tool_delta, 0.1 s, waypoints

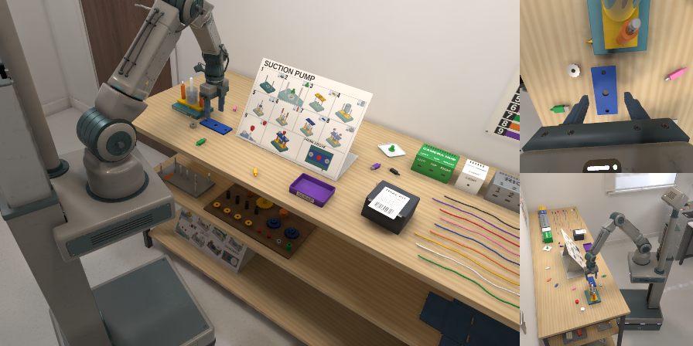R -125 688 1238, -1 100 -1, 58 1 81, 65. Base. Camera 751, 4 62 79, 100 -7 0

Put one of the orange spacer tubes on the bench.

R568524410499500501468 B500500500
